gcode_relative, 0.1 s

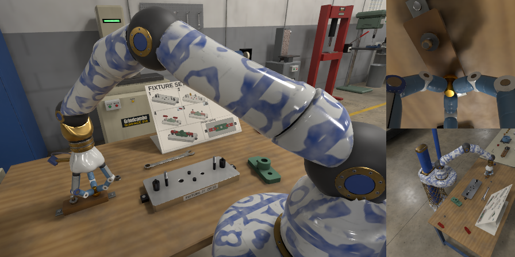R 511 362 35, -2 1 -100, 61 -79 -2, 10, tips 0 -14 132, 10 6 132, -11 6 132. Base. Camera -61 296 449, 82 -39 -41, -44 -90 -4

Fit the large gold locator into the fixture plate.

G91 G1 X0.1 Y-0.8 Z9.8 A0.0 B0.0 C0.0 S0.0
